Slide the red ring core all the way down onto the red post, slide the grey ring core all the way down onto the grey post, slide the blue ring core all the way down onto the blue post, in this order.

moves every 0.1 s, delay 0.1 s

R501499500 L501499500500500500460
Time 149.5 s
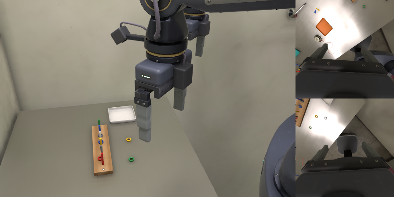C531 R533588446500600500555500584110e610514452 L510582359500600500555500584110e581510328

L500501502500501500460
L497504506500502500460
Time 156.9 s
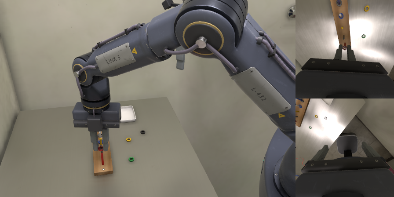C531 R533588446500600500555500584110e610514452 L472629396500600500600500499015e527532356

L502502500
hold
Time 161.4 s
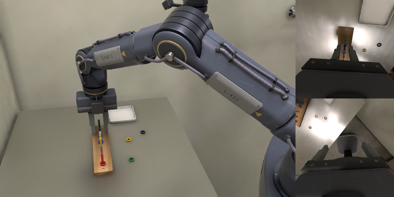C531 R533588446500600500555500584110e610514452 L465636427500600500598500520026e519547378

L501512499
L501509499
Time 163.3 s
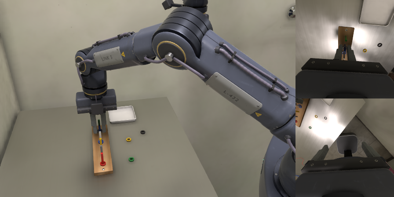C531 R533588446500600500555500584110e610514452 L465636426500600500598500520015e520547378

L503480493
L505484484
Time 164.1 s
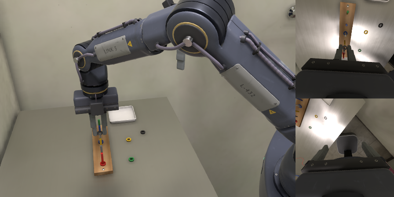C531 R533588446500600500555500584110e610514452 L469627409500600500598500520015e525535365

L503507488
L502506495
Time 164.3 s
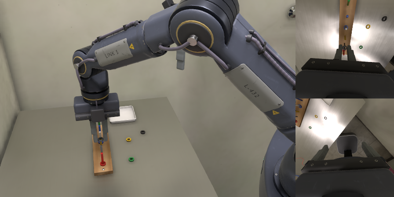C531 R533588446500600500555500584110e610514452 L470629404500600500598499520015e526534362

hold
hold
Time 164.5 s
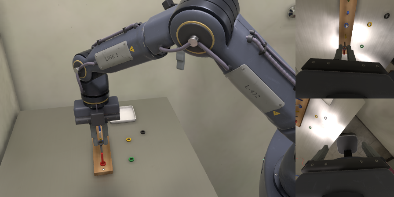C531 R533588446500600500555500584110e610514452 L470630403501600500598499520015e525534362

L502499500
hold
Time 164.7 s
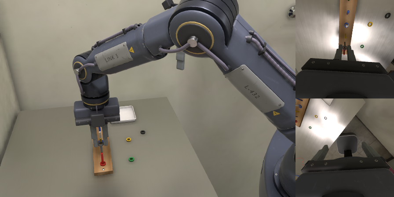C531 R533588446500600500555500584110e610514452 L470630403501600500598499520015e525534362

hold
hold
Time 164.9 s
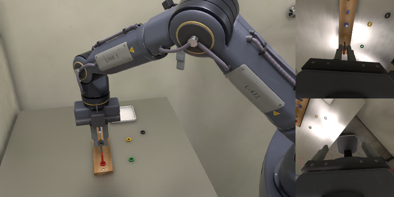C531 R533588446500600500555500584110e610514452 L470630403501600500598499520015e525534362

L501500500
L501501501
L502503501
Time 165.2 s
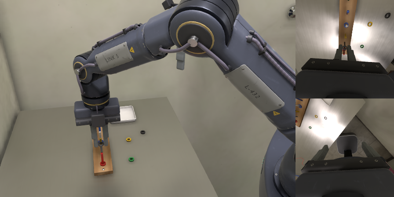C531 R533588446500600500555500584110e610514452 L470631403501600500598499520015e525534362

L502505500
L501508500
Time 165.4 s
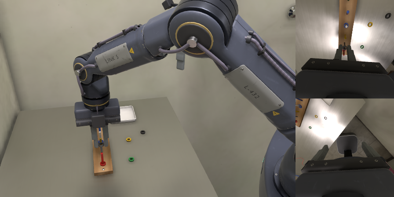C531 R533588446500600500555500584110e610514452 L470632403501600500598499520015e525534362

L501512500
L501516500
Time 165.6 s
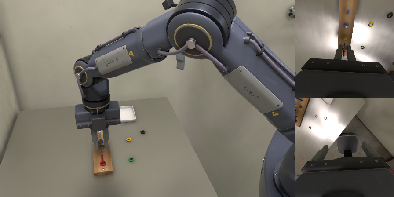C531 R533588446500600500555500584110e610514452 L470634403501600500598499520015e525535362

L502517500500500501500
L501514500
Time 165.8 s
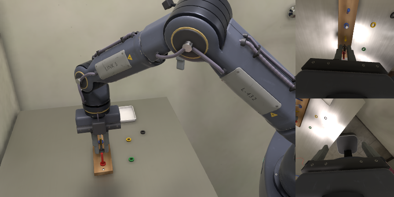C531 R533588446500600500555500584110e610514452 L470638403501600500598499520015e523537363

L501509500500500500515
L501504500500500500511
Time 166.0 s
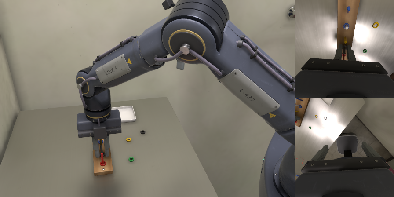C531 R533588446500600500555500584110e610514452 L470640403500600500598500520015e523538363

hold
hold
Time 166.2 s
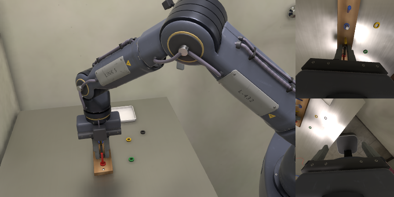C531 R533588446500600500555500584110e610514452 L470641403500600500598500520015e522538363

hold
hold
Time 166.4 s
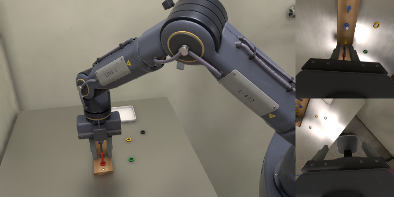C531 R533588446500600500555500584110e610514452 L470641403500600500598500520026e522538363

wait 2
L501493500
L501486500
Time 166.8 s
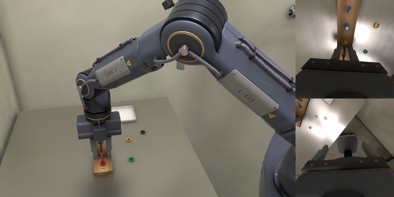C531 R533588446500600500555500584110e610514452 L470641403500600500598500520026e522538363

L501478500
L501474502
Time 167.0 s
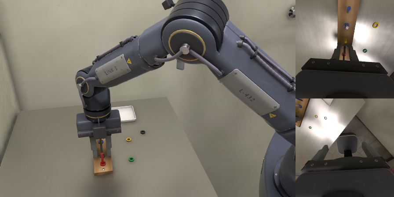C531 R533588446500600500555500584110e610514452 L470640403500600500598500520026e523537363

L500477509
L498483517
